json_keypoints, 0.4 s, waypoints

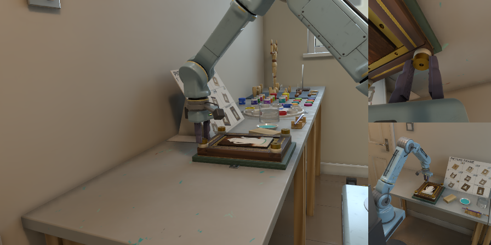R 559 -115 69, 1 -1 -100, 31 95 0, 25. Base. Camera 203 691 304, 44 -87 -20, -90 -43 -7
{"arm": {"points": [558.0, -114.8, 189.1, 552.4, -136.9, 69.2, 566.2, -94.1, 69.1]}, "base": [0.0, 0.0, 0.000]}

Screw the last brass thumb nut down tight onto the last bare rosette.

{"arm": {"points": [567.1, -123.0, 186.1, 558.3, -126.1, 66.0, 577.3, -119.3, 66.2]}, "base": [0.0, -0.2, 0.000]}
